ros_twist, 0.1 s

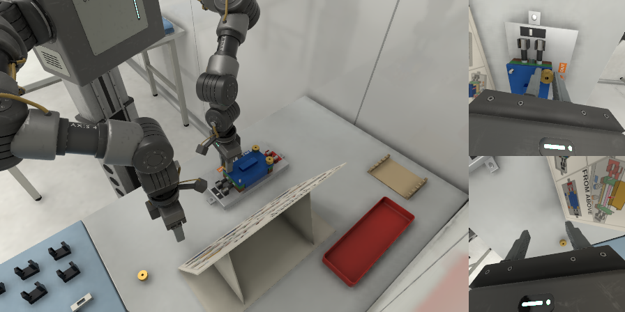R 521 -301 123, 0 0 -100, 87 -49 0, 71. L 503 -34 79, 0 0 -100, -89 46 0, 23. Base. Camera 873 -543 797, -38 57 -73, 85 53 -2

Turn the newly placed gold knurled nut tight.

right_twist: {linear: {x: 0.000, y: 0.000, z: 0.000}, angular: {x: 0.00, y: 0.00, z: 0.00}}
right_gripper: {position: 0.071}
left_twist: {linear: {x: 0.001, y: 0.000, z: 0.000}, angular: {x: 0.00, y: 0.09, z: -1.45}}
left_gripper: {position: 0.000}
cmd_vel: {linear: {x: 0.000, y: 0.000}, angular: {z: 0.00}}
